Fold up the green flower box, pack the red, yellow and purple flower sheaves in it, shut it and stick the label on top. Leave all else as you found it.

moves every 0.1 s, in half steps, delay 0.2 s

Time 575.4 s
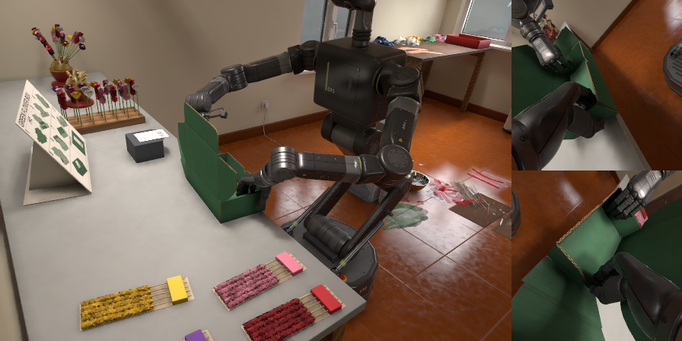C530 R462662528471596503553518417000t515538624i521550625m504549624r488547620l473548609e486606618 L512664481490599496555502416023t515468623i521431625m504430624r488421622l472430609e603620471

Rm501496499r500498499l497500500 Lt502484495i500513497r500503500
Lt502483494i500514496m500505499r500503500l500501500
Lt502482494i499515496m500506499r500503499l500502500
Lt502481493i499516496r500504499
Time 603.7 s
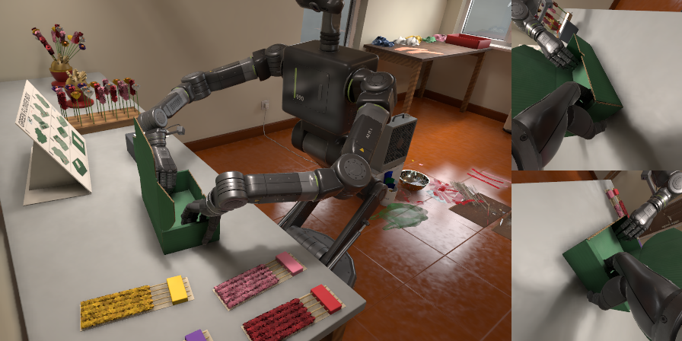C530 R437666497479597485567502425027t515525625i520567625m504567625r487567622l473570609e451609593 L476666442479597485551498414027t515475624i522433625m504432625r487431622l472429609e569618450

R517480511i500502500r500502500 L517480511501494502500t500502500i500498500l500498500
R526466521 L527466518500498500500
R534452524 L534454524
R528434520 L528432520
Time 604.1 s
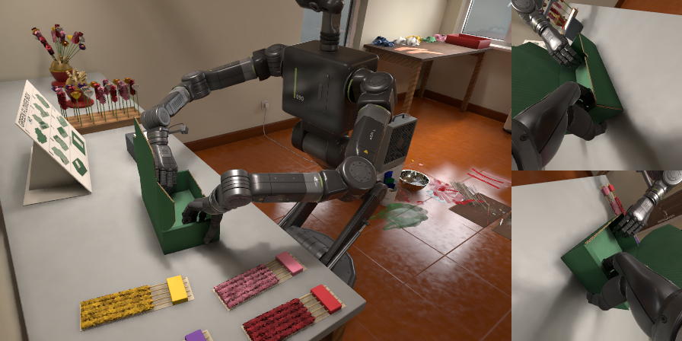C530 R439663498479597485562501422033t515523624i521571625m504571625r487571621l473573609e451608598 L478663444479597485556499417034t515477624i521429625m504429625r487428622l472426609e574619448

R517418511 L517418513
R506416506e489460506 L506414504
R503422501 L503424501
R501450502 L502450499
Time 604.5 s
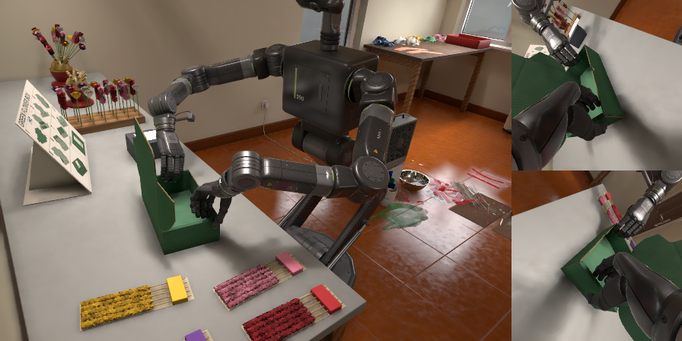C530 R443650501479596485562501422034t515522624i521571625m504571625r487572621l473574609e449602602 L482650447479596485556499417034t515478624i521429625m504429625r487428622l472426609e578615445

hold
hold
R502498499 L501498502
hold
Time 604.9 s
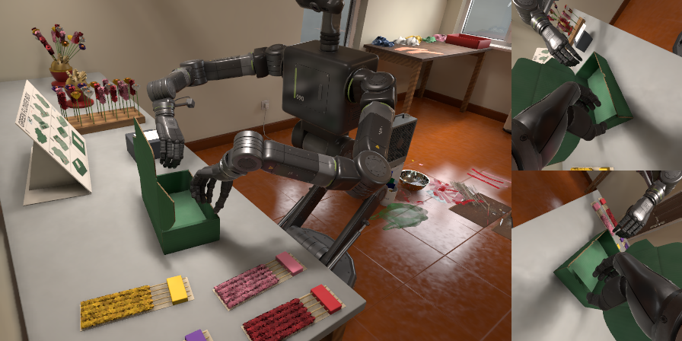C530 R443642501479597485562501422034t515522624i521571625m504571625r487572621l473574609e448599602 L483642447479597485556499417034t515478624i521429625m504429625r487428622l472426609e577612444

hold
hold
R501496504 L504498501
hold
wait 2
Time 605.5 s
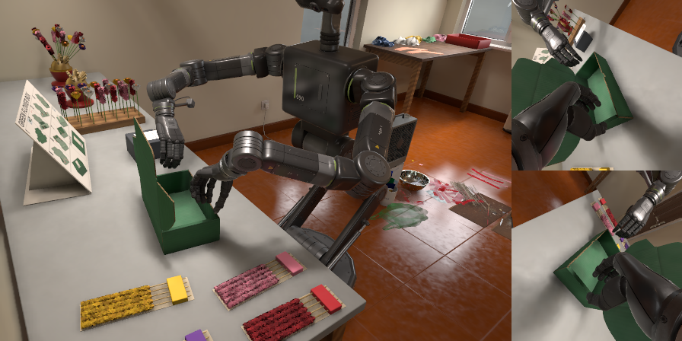C530 R443642502479597485562501422034t515522624i521571625m504571625r487572621l473574609e448599602 L483642447479597485556499417034t515478624i521429625m504429625r487428622l472426609e577612444

R498496511499508498500t500504500i500497500m500497500r500498500l500498500 L520498489t500503500i500497500m500497500r500497500l500497500
R493496522499516496500t500506500i500495500m500495500r500495500l500496500 L538496476t500509500i500491500m500491500r500492500l501493500
R484494535500528494500 L566496458501500497500t500514500i500486500m500486500r500487500l500486500
R480492541499534492500t500506499m500499500r500496500l500496500 L582496449t500517500i500483500m500484500r500484500l500486500e564490483
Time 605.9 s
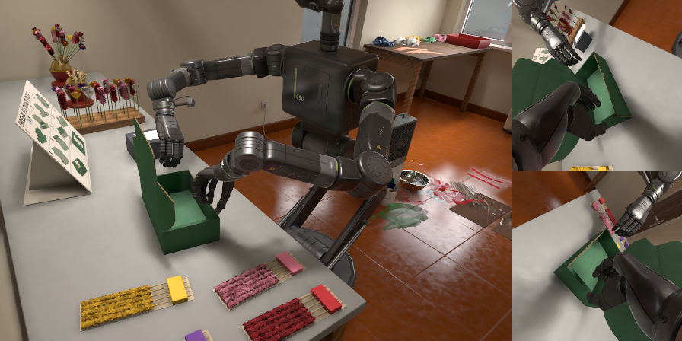C530 R442642503480597486558500419028t515525625i521569625m504569625r487570621l473572609e448599604 L486642445479597485556499417040t515481624i521426625m504425625r487425622l473423609e580613443

R475492544501538491500t502517495i500491498m500496499 L592496441503502497500t500518500i500483500m500483500r500483500l500487498e573486484
R476492546501538491500t501505498i500497499m500498499 L592498441t500517500i500484500m500484500r500483500l500489496
R476492546501538491500t500496501i500501500m500499500 L592498441l500490496
R474492547499538492500 L592496441501500497500
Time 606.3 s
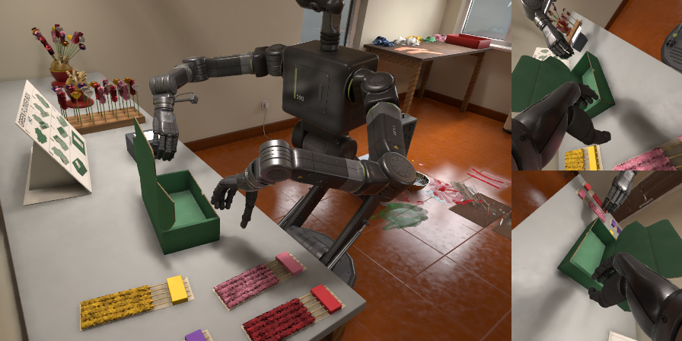C530 R438641512482598491537498407009t516538622i521561624m504564625r487566621l473568609e449597614 L502642434480597487556500417083t515502625i521404626m504404625r487404622l473405607e594611440

R474492549499538492500 L594496441503500497500i500499500
R474492549501538491500 L591496439503500497500
R474492547501538491500 L591498439502500495500
R474492547501538491500 L591496439
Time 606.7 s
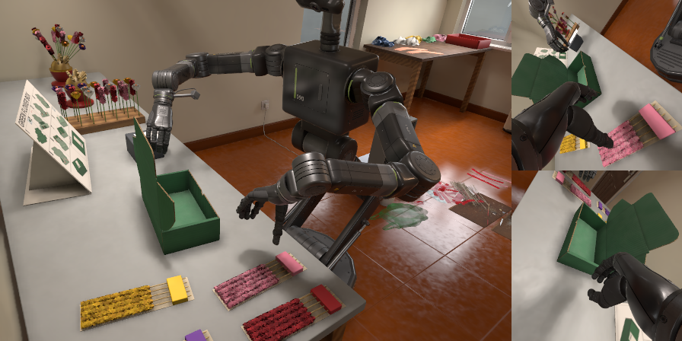C530 R433640521486599495511496401021t515529624i521565625m504565625r487566621l473568609e450596623 L520642422482598488556500417094t515508624i521399626m504399625r487398622l472399604e607609439

R474494549499538492500 L592496441501502497500
R474492549499538492500 L592498441501502497500
R472492549501538491500e512482536 L592500441503502497500e532478500
R472492549501538489500 L590506442
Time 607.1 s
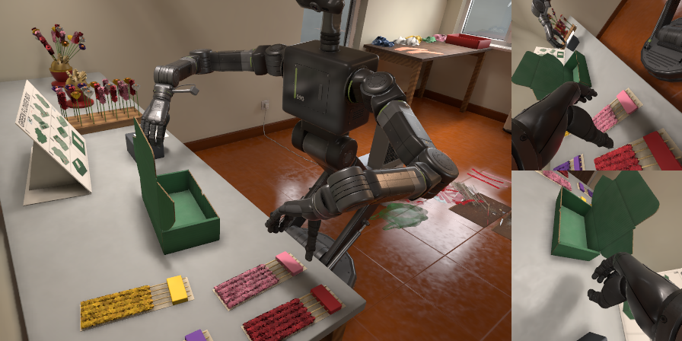C530 R428639531491600498485496401021t515529624i521565625m504565625r487566621l473568609e453594631 L538641410483598489555500416094t515508624i521399626m504399625r487398622l472399604e615606439

R474492547501538491500 L576530451501500497500
R474494547501538491500 L559556463
R479494539500532494500 L533566480
R485496530500524494500 L513554494499500498500
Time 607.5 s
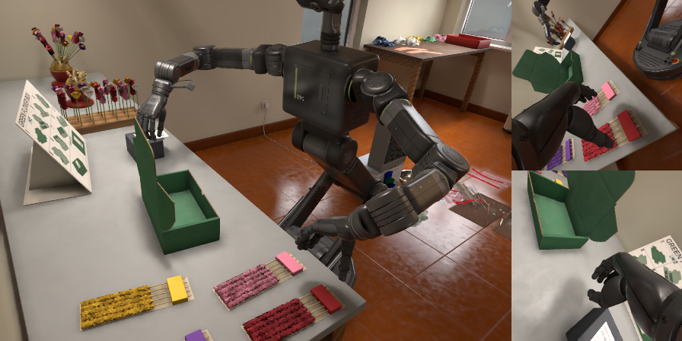C530 R423638540497600500460499408021t515529624i521565625m504565625r487566621l473568609e455591637 L553647400484598491555501416094t515508624i521399626m504399625r487398622l472399604e619604440

R491496518 L503532501
hold
hold
R503498501
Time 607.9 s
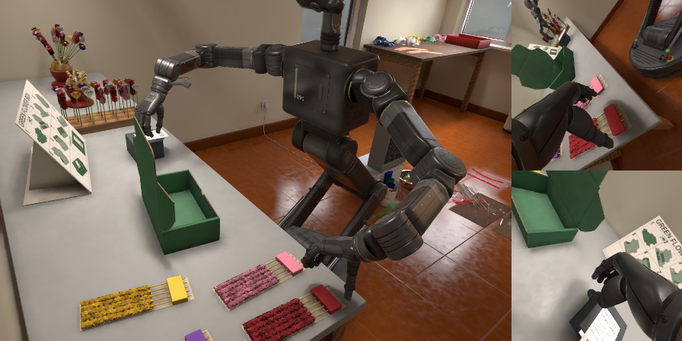C530 R420637544500600500450500413021t515529624i521565625m504565625r487566621l473568609e456591640 L555655399485598491555501416094t515508624i521399626m504399625r487398622l472399604e619606440

L501498502
L501514502t500499500i500501500r500501500l500501501
L504542499
L504558499t500498500m500501500r500502500
L504556499t500492502i500504501m500504501r500502500l500501500
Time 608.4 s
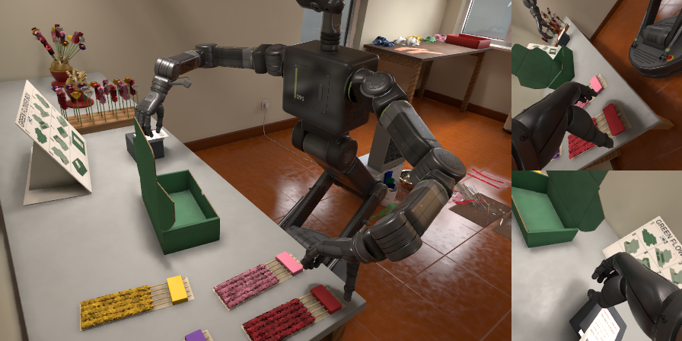C530 R421637544500600500451500413021t515529624i521565625m504565625r487566621l473568609e456591640 L555658399485598491555500416092t515507624i521400626m504399625r487399622l472400605e618608441

L503542501t500496500i500504500m500505500r500504500l500502501
L501532502t500495501i500502500m500502500r500504500
L503520501t500490501i500504501m500502500l499500500
L501508502t500501499i500501499
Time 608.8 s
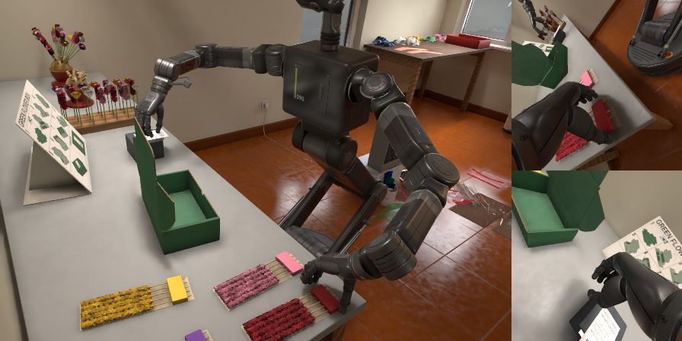C530 R421637544500600500451500413021t515529624i521565625m504565625r487566621l473568609e456591640 L555668398485598491555501416083t515501625i521404626m504403625r487403622l473403606e616611441

Lt500498500i500502500m500503500
Lt501490501i500506501m500504500
Lt501481500i500511501m500507500r500503500l500501500
hold
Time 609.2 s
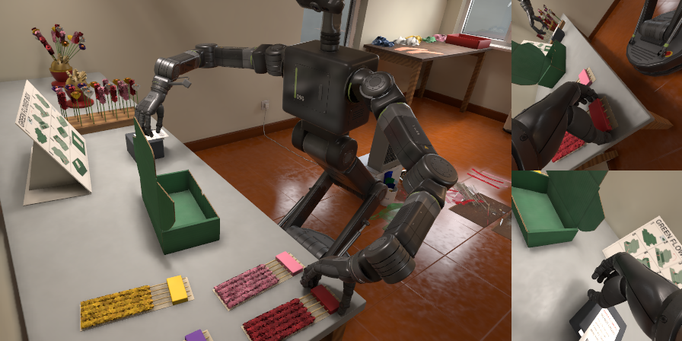C530 R421637544500600500451500413021t515529624i521565625m504565625r487566621l473568609e456591640 L555669398485598491555501416078t515498625i521404626m504406625r487404622l473405607e616612442

Lr500506500l500503501
Lt501487499i500509500m500507500r500506500l499502501
Li500510500r500506500l499501500
Lt501486499i500510500m500508500r500502500l499501500
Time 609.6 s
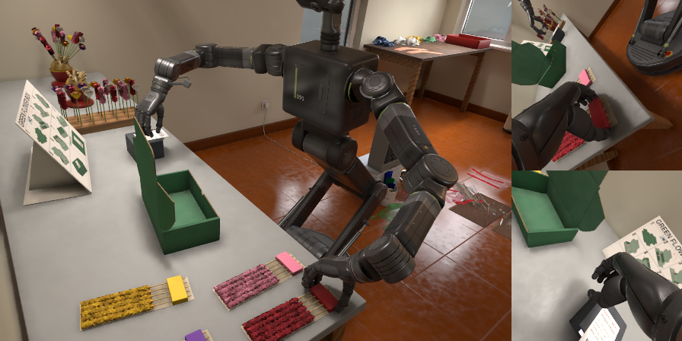C530 R421637544500600500451500413021t515529624i521565625m504565625r487566621l473568609e456591640 L555669398485598491555500416067t515491626i521409626m504408625r487409622l473411609e616612442

Lt501485498i500510500r500502500
hold
L502498499t501483498i500510500m501507499l500502500
L502490499t501482498i500512500m501509499l500503500
L502466499498500501500
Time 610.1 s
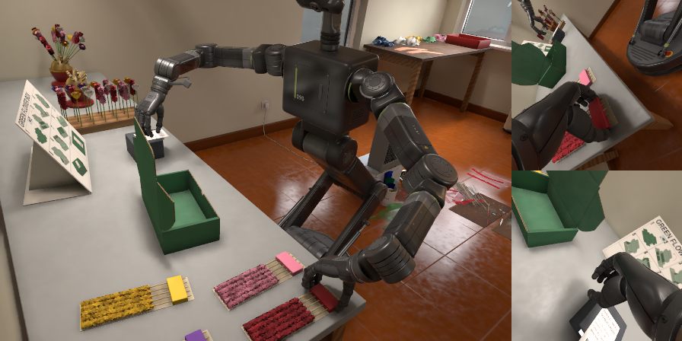C530 R421637544500600500451500413021t515529624i521565625m504565625r487566621l473568609e456591640 L555669399485598491555501416066t515491625i521410626m504410626r487410622l473412609e616612442

L501430502495500504500e526470495
L501402504494500508500e537460496
L503394503494500508500t500481498m500508499r500503500
L503406503496500508500
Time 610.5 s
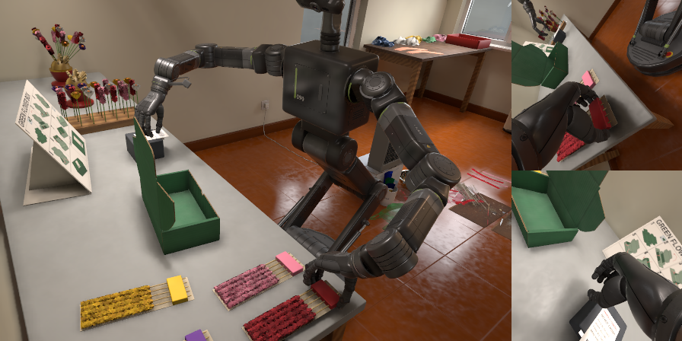C530 R421637543500600500451500413021t515529624i521565625m504565625r487566621l473568609e456590640 L555661398484598489554500416066t515492625i521411626m504411625r487411622l473415609e620607441

L501424502496500508500
L501452502
L501476502
hold
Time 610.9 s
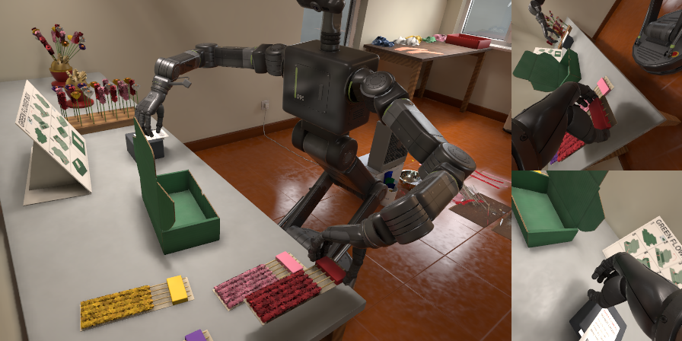C530 R421637544500600500451500413021t515529624i521565625m504565625r487566621l473568609e456591640 L555644398479597486555500416066t515492625i521411626m504411625r487413622l473415609e624602441

hold
L485498511500492500500
L465498522500482500500
L443496536500472500500
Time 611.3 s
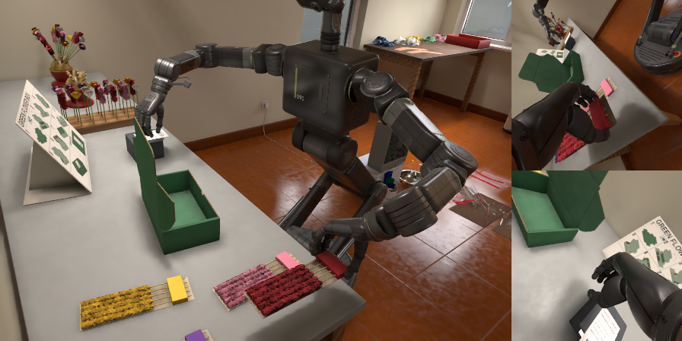C530 R421637544500600500451500413021t515529624i521565625m504565625r487566621l473568609e456591640 L555642398478597486555500416066t515492625i521411626m504411625r487413622l473415609e624602441

L427496546498464501500
L419498553498460501500
L415498554501458502500e500504500
L413498555501458502500
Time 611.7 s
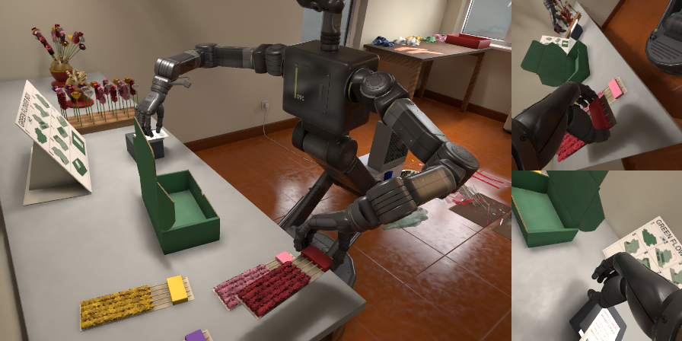C530 R421637544500600500451500413021t515529624i521565625m504565625r487566621l473568609e456591640 L544642405482597482570500429066t515492625i521411626m504411625r487413622l473415609e626604442

L412496553501458502500
L415496554499458503500
L415496554499456503500
L415496554501458502500
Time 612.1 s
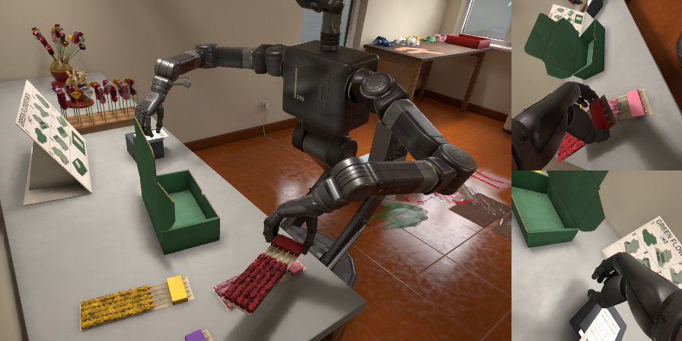C530 R421637544500600500451500413021t515529624i521565625m504565625r487566621l473568609e456591640 L527643415488597478588500452066t515492625i521411626m504411625r487413622l473415609e622605441

L412496553501458502500
L414496552500458500500
L414498552498456501500
L416496552498456501500t499481499r501502500
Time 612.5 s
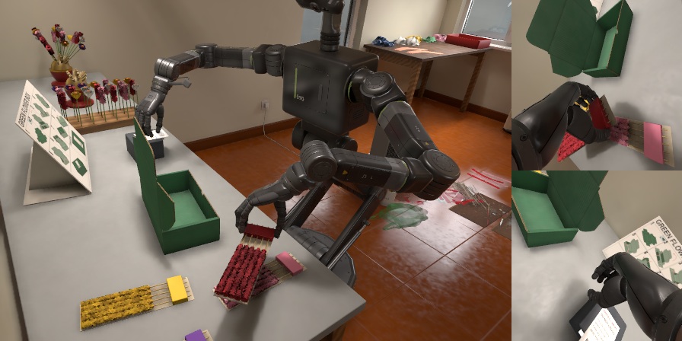C530 R421637544500600500451500413021t515529624i521565625m504565625r487566621l473568609e456591640 L511642426494597475598500478066t515492625i521411626m504411625r487413622l473415609e610610440

L418496551500458500500
L416498552500458500500
L414498552501458502500
L412498557498458501500
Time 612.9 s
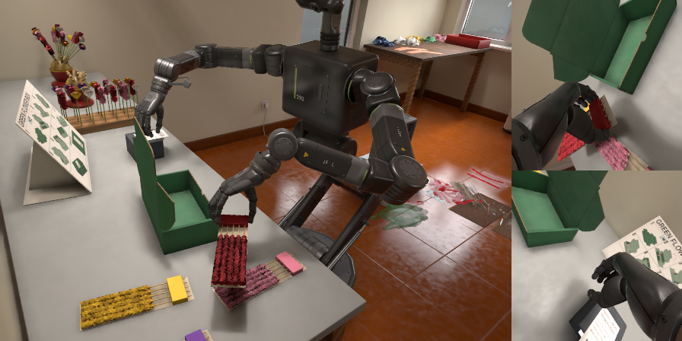C530 R420637544500600500451500413021t515529624i521565625m504565625r487566621l473568609e456591640 L494642436502597475600500507066t514492625i521411626m504411625r488413622l473415609e590615442

L412496564498460501500
L413496572498466501500e381496549
L415498580500474500500
L421496586500482500500
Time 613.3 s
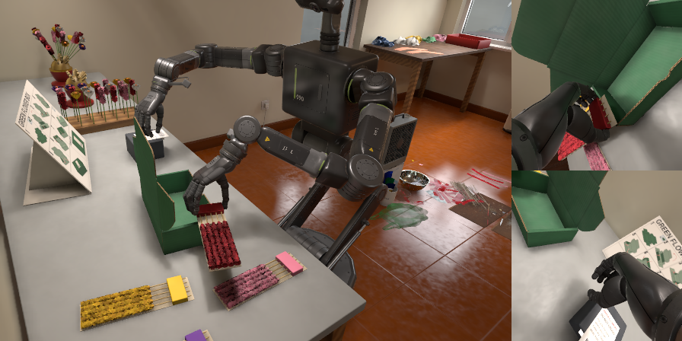C530 R420637544500600500451500413021t515529624i521565625m504565625r487566621l473568609e456591640 L477642447509597476594500535066t514492625i521411626m504411625r488413622l473415609e566617450

L426498593500490500500
L432498593
L433498595498498501500
L434498597e426478569
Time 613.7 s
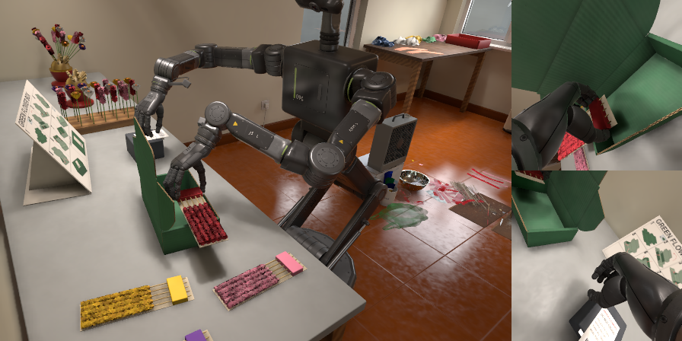C530 R420637544500600500451500413021t515529624i521565625m504565625r487566621l473568609e456591640 L461642465512597477589499545066t514492625i521411626m504411625r488413622l473415609e548615462

L437496595e433460563
L449496579t501480498e447454548
L462496557e460458537
L481498532e478476522
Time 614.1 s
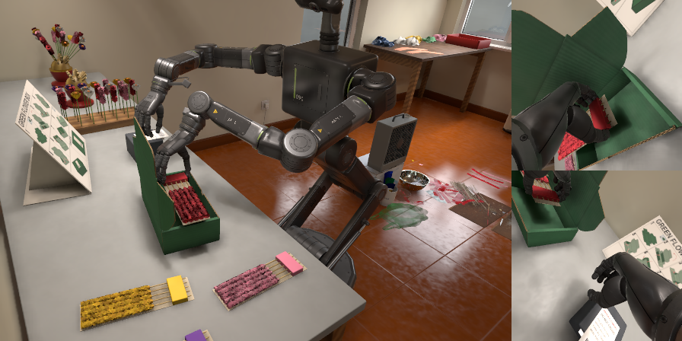C530 R420637544500600500451500413021t515529624i521565625m504565625r487566621l473568609e456591640 L448642483512596477589500546066t514492625i521411626m504411625r488413622l473415609e535609475

hold
hold
hold
hold
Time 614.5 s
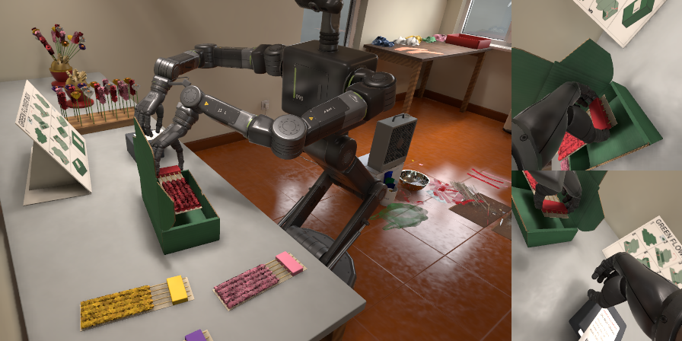C530 R420637544500600500451500413021t515529624i521565625m504565625r487566621l473568609e456591640 L444642489512597477589500546066t515492625i521411626m504411625r488413622l473415609e532605477

hold
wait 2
L503498497
hold
hold
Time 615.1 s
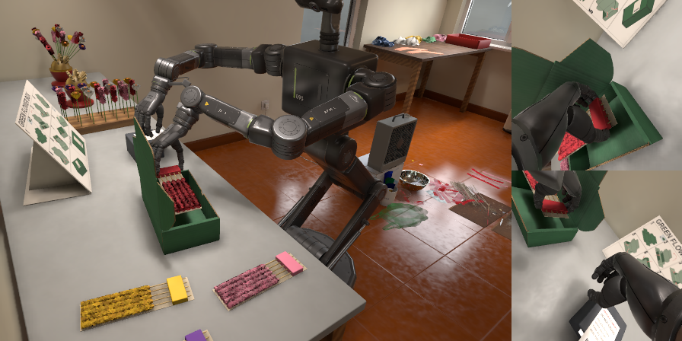C530 R420637544500600500451500413021t515529624i521565625m504565625r487566621l473568609e456591640 L444642489512597477589500545066t515492625i521411626m504411625r488413622l473415609e532606477

L503496501
hold
L503518501501502502500e503500497
L502560499503502503500e509502489
L503596497508502504500e509504484
L503608497510500503500t502481499r500502500e510514492
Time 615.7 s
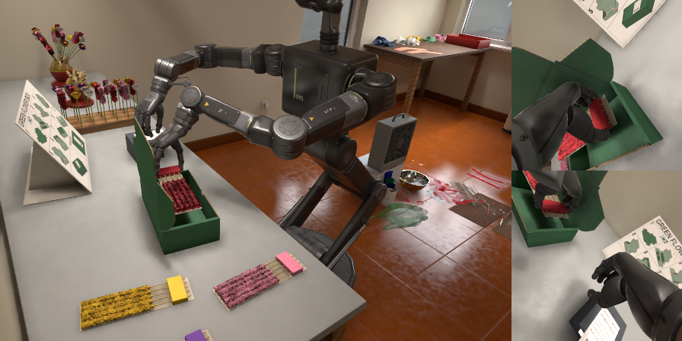C530 R420637544500600500451500413021t515529624i521565625m504565625r487566621l473568609e456590640 L444645489511597477589500545066t515492625i521411626m504411625r488413622l473415609e533606476

L505592496510500505500e510524499
L504560499508500506500
L504530499506500504500
L503516501
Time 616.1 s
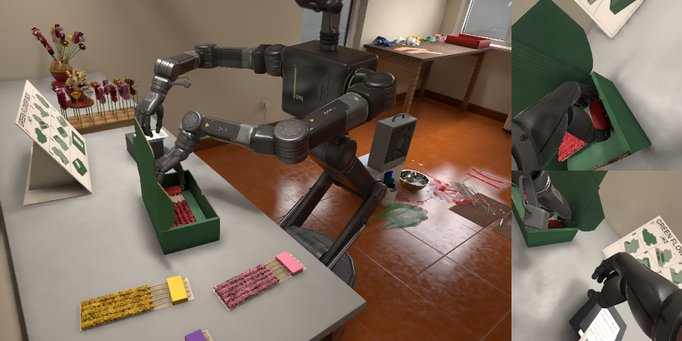C530 R420637544500600500451500413021t515529624i521565625m504565625r487566621l473568609e456590640 L444664488509598483590500545066t516492625i521411626m504411625r488413622l473415609e535609475

L503508501t500490500i500505500m500504500r500501500
L503504501t500499500i500499500m500500501r500500501
Lt500501500m500499500r500499500l500499500
Lt500501500i500498500m500498500r500498500l500498500
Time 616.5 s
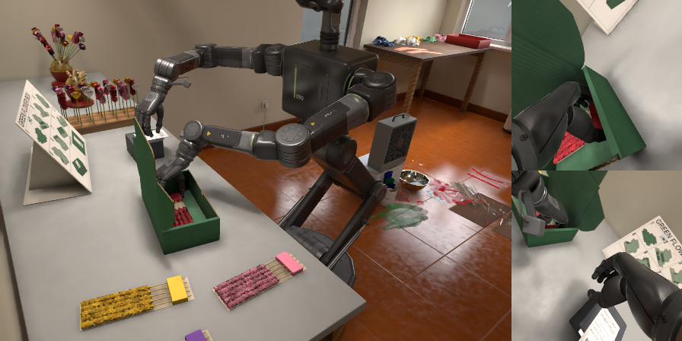C530 R420637544500600500451500413021t515529624i521565625m504565625r487566621l473568609e456590640 L444668489508598484590500544067t516493625i521411626m504411625r488413621l473415609e536611475

Lt500501500i500498500m500498499r500497500l500497500
Lt500502500i500497500m500497500r500497500l501500501
Lt500509500i500493500m500494500r500491500l500493498
Ll500491497
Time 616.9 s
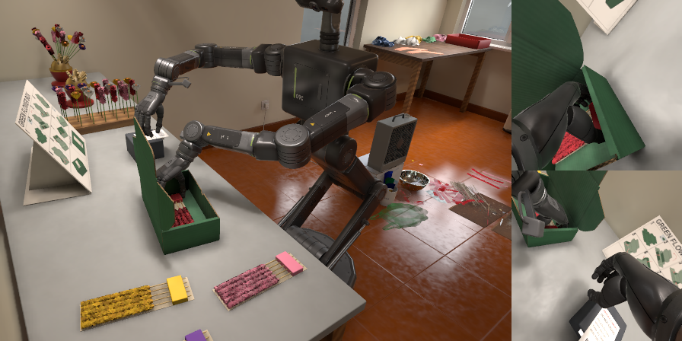C530 R420637544500600500451500413021t515529624i521565625m504565625r487566621l473568609e456590640 L444668489508598484590500544072t516495625i521408626m504408625r488411622l472412609e536611475

Li500497500l499491496
hold
Lt499500500
hold
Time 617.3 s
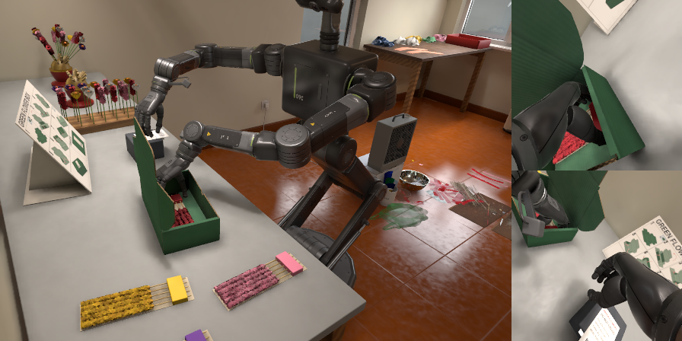C530 R420637544500600500451500413021t515529624i521565625m504565625r487566621l473568609e456590640 L444668489508599485590500544086t516504625i521402626m504403625r488402622l473405607e536611475

hold
L502496499
L502488499
L502476499
L503456501
L504438501e493458485
L504426499t500504500i500496500m500496500r500496500l499494497e492444482
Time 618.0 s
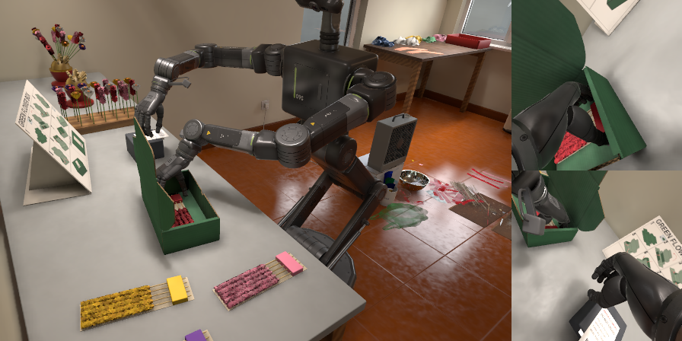C530 R420637544500600500451500413021t515529624i521565625m504565625r487566621l473568609e456590640 L444665489508599485590500545086t515503625i521402626m504403625r488402622l473405607e536609474

L503422497e490446484
L502424499e493458492
L502422499e494460494
L503438501
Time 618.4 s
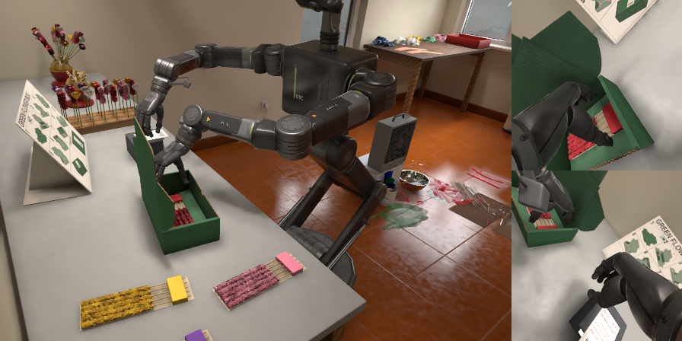C530 R420637544500600500451500413021t515529624i521565625m504565625r487566621l473568609e456591640 L444652488507599484590500544093t515507625i521398626m504399625r488399622l473403606e534600471

L504466501
hold
hold
hold
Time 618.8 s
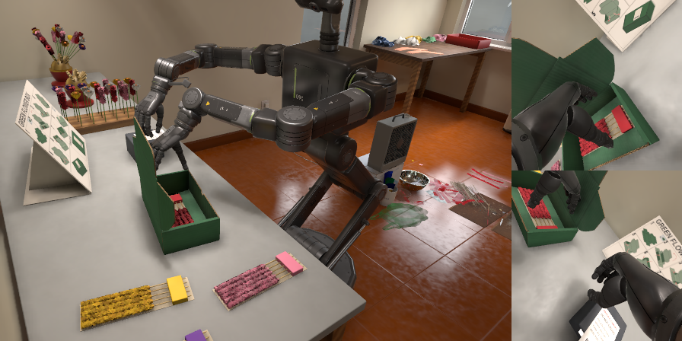C530 R420637544500600500451500413021t515529624i521565625m504565625r487566621l473568609e456591640 L444642489508599485590500544094t515507624i521398626m504399625r488399622l473402606e534596470

R504490499 L502492499e500506506
R504476501e504500499 L503476501e501514516
R504458501e508496497 L503458501e505512526
R503444501501500502500e509490495 L503444501499500503500e505504534
R502440499e508480493 L504440499e506492536
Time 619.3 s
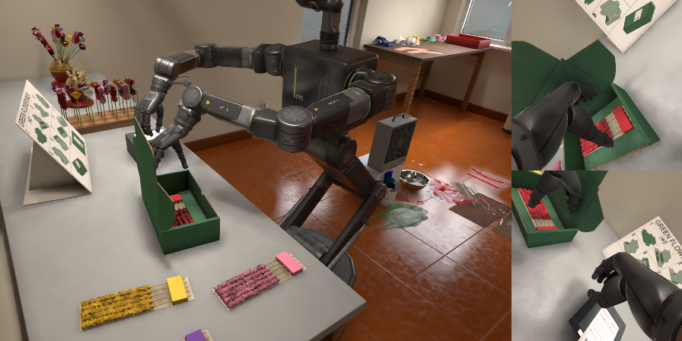C530 R420634544500600500451500413021t515529624i521565625m504565625r487566621l473568609e457590640 L444639489508599485590500544094t515507624i521398626m504399625r488399622l473402606e535597472

R504442499e508476493 L504444499e503484535
R502450499e508476493 L502452499e503480533
R502456499e508478493 L502458499e501482535
R502462499e508480493 L503462501500500500500e502484537
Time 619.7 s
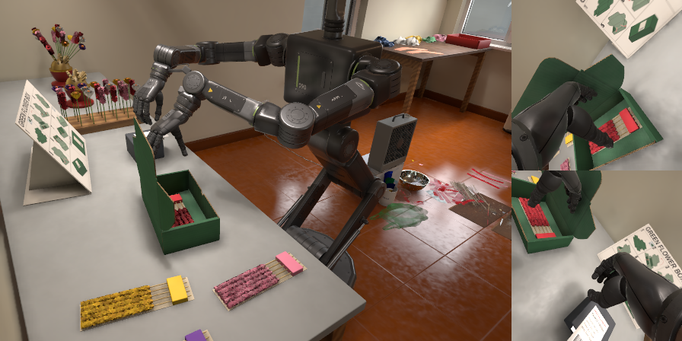C530 R421623544499600500451500413021t515529624i521565625m504565625r487566621l473568609e458586638 L444628489507599484590501545094t515507624i521398626m504399625r488399622l473402606e536595478

R502474499e508490493 L504474499e502494537
Re506502494 L504490499500500500500e501506527
Le499508515
R504500499
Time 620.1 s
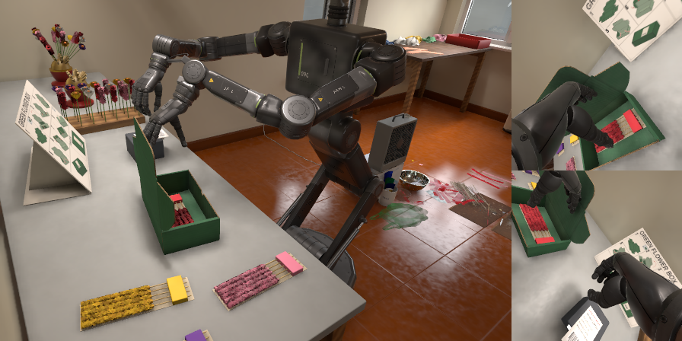C530 R420617544500600500451500413021t515529624i521565625m504565625r487566621l473568609e460584637 L444622489507599485590501545094t515507624i521398626m504399625r488399622l473402606e537594485

R504496499500500500500 L503494501500500500500
hold
L504496499
L515500489500506500500e512502479
